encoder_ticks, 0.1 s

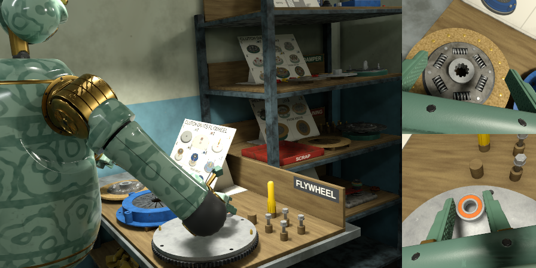R joints 31 38 -60 103 10 -64 -96, 528 -175 103, 81 8 -58, 10 -100 0, 39. L joints 34 61 -48 91 42 -40 -126, 572 426 145, 76 1 -65, 2 -100 0, 110. Torso joints 413. Base. Camera -384 -945 577, 72 67 -19, 67 -74 -7
2397,2476,1368,3225,2164,1322,956,39,2432,2744,1504,3084,2526,1594,611,110,413,0,0,2048

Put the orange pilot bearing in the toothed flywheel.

2322,2507,1373,3333,2126,1254,1003,29,2432,2744,1504,3084,2525,1593,611,110,413,0,0,2048
